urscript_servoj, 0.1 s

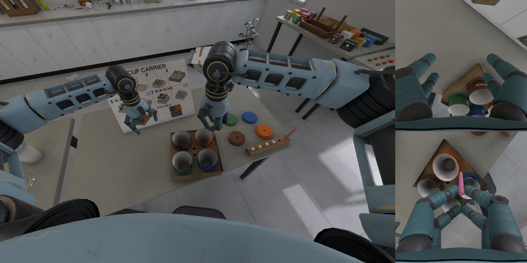R joints 96 21 -90 101 -84 92 24, 416 -15 248, 0 -1 -100, -55 -83 1, 4, tips 19 -10 130, 19 10 130, -19 6 129, -19 -6 129. L joints 78 62 -85 105 -97 85 10, 464 279 152, 0 0 -100, 83 -55 0, 79, tips 19 48 131, 19 -47 131, -19 -48 131, -19 48 131. Torso joints 739. Base. Head 6 56. Camera 125 8 632, 55 5 -83, 10 -100 0
servoj([1.6723, 0.3692, -1.5641, 1.7712, -1.4716, 1.6021, 0.4202]) # right
rq_move(247) # right
set_thumb([0.019, -0.010, 0.130]) # right
set_index([0.019, 0.010, 0.130]) # right
set_middle([-0.019, 0.006, 0.129]) # right
set_ring([-0.019, -0.006, 0.129]) # right
servoj([1.3529, 1.0833, -1.4899, 1.8356, -1.7009, 1.4872, 0.1664]) # left
rq_move(75) # left
set_thumb([0.019, 0.048, 0.131]) # left
set_index([0.019, -0.047, 0.131]) # left
set_middle([-0.019, -0.048, 0.131]) # left
set_ring([-0.019, 0.048, 0.131]) # left
set_torso([0.739])
set_base([0.000, 0.000, 0.0000])
set_head([0.0997, 0.9801])

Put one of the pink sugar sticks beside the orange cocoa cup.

servoj([1.6453, 0.1755, -1.5814, 1.6572, -1.5001, 1.5661, 0.4978]) # right
rq_move(255) # right
set_thumb([0.019, -0.002, 0.127]) # right
set_index([0.019, -0.001, 0.125]) # right
set_middle([-0.019, -0.001, 0.126]) # right
set_ring([-0.019, 0.001, 0.125]) # right
set_index([0.019, -0.048, 0.131]) # left
set_middle([-0.019, -0.049, 0.131]) # left
